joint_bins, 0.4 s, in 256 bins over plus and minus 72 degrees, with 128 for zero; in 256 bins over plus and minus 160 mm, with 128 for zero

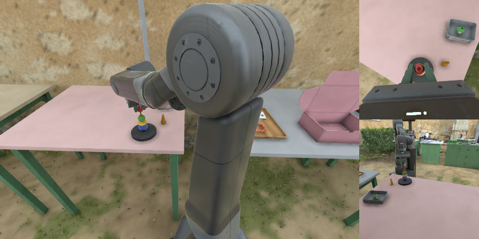R joints -62 15 89 -8 43 13, 377 424 145, 33 43 -84, 80 -60 1, 27. Torso joints 273. Base. Camera -89 36 510, 74 31 -59, 39 -92 0

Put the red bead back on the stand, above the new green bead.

128 130 132 127 122 129 52 128 128 128 128
